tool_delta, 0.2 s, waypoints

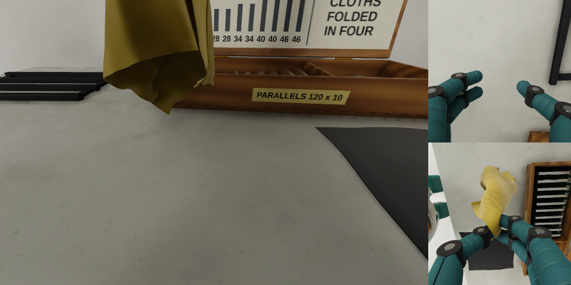R -17 -180 219, 0 100 2, 9 -2 100, 0, tips 0 -9 146, 12 2 147, -12 2 147. L -377 2 245, 0 100 1, 8 -1 100, 44, tips 0 31 146, 12 -30 147, -12 -30 146. Base. Head 5 34. Camera 147, 0 56 83, 100 0 0

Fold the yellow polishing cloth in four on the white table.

R502500488500500500501t500510495i500491496m500492496 L500500500500500500499t500500500i500500500m500500500 B500500500 E500499
